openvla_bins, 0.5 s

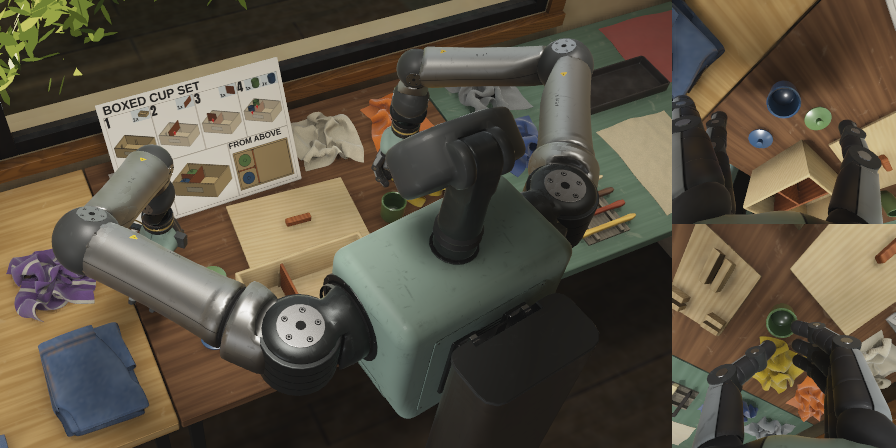R 135 -106 1896, -6 62 78, -94 -30 16, 18, tips 0 -19 145, 23 17 147, 0 17 147, -23 17 147. L -345 89 1732, -6 61 79, 34 -73 59, 126, tips 0 76 144, 23 -98 133, 0 -75 148, -23 -99 132. Base. Camera 1554, 5 -62 -78

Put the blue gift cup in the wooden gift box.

128 128 128 128 128 128 36 128 128 128 128 128 128 128 128 128 128 128 128 128 134 134 128 128 128 213 128 114 129 128 126 125 128 140 127 128 128 128 128 128 128
